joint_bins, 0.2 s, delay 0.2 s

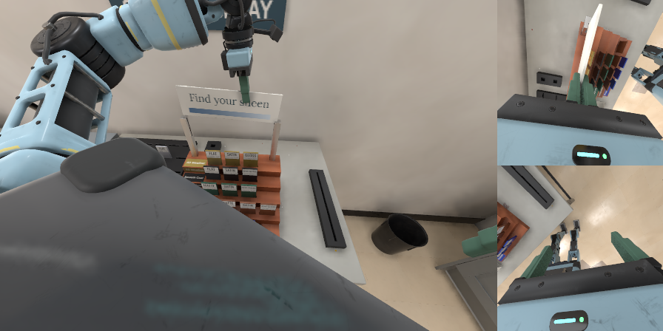R joints 115 56 -79 127 -68 103 -107, 317 -235 344, 0 0 -100, 1 -100 0, 110. L joints 123 53 -94 93 -72 99 -18, 464 303 375, 6 -10 -99, -87 -49 0, 3. Torso joints 513. Base. Head 33 47. Camera 85 44 587, 57 38 -73, 55 -83 0

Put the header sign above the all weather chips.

128 128 128 128 128 128 128 255 127 130 129 130 128 125 128 0 128 128 128 128 128 128
